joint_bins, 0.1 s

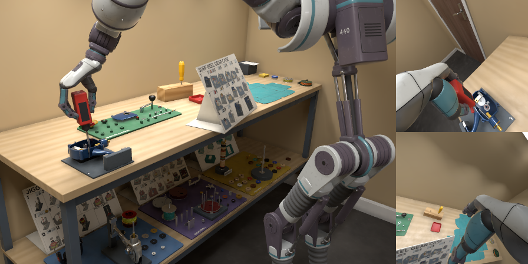R joints 119 21 -63 112 70 -114 81, 597 68 567, 0 0 -100, 100 0 0, 119, tips 21 -14 152, 30 130 154, 6 130 155. L joints 47 123 -69 113 70 -54 113, 277 814 191, -1 -12 -99, 16 -98 12, 36, tips 21 -29 153, 29 -85 154, 5 -86 154. Torso joints 501. Base. Camera -923 989 584, 83 -42 -37, -44 -90 3

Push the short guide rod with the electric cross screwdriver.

128 128 128 128 128 128 128 255 128 128 128 128 128 128 128 128 128 128 129 128 128 129 128 127 45 128 128 128 128 128 128 128 128 128 128 128 128 128
